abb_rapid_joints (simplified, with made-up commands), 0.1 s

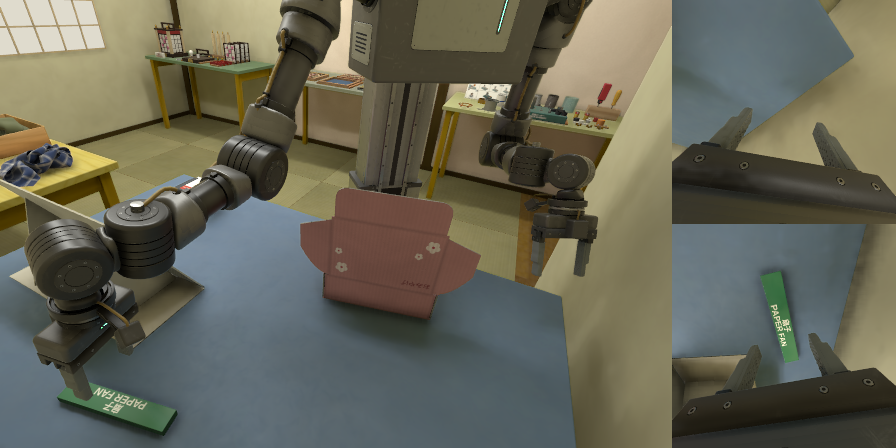R joints 20 22 36 65 19 -90 58, 425 -665 113, 0 -11 -99, 88 -48 5, 67. L joints -10 4 -25 119 51 -82 -39, 395 192 135, 41 -8 -91, 21 98 1, 85. Torso joints 934. Base. Camera 795 -435 586, -80 24 -55, 26 97 6
T_ROB_R: MoveAbsJ [20.2,22.3,35.6,64.9,19.4,-90.4,58.4], v10, fine, tool0;
T_ROB_R: g_MoveTo 66.8;
T_ROB_L: MoveAbsJ [-9.6,3.9,-25.1,119.4,50.8,-81.8,-38.8], v10, fine, tool0;
T_ROB_L: g_MoveTo 85.3;
Set_torso [934.1];
Set_base [0.0,0.0,0.0];

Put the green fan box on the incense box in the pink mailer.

T_ROB_R: MoveAbsJ [22.9,24.2,37.1,55.0,18.2,-86.1,58.3], v400, fine, tool0;
T_ROB_L: MoveAbsJ [-9.7,3.8,-24.9,119.4,50.7,-81.8,-39.0], v10, fine, tool0;
Set_base [-0.1,0.0,0.0];
